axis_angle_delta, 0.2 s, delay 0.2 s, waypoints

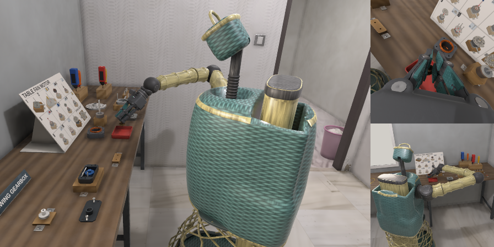R 609 -60 899, 35 69 -64, 89 -46 1, 11. Base. Camera -164 948 1397, 36 -85 -38, -91 -41 6

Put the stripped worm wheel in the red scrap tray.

position: 0.3 -1.0 -0.3; rotation: -0.56 0.04 -0.83 1.2; gripper: 0.0
base: 0.0 0.0 0.0
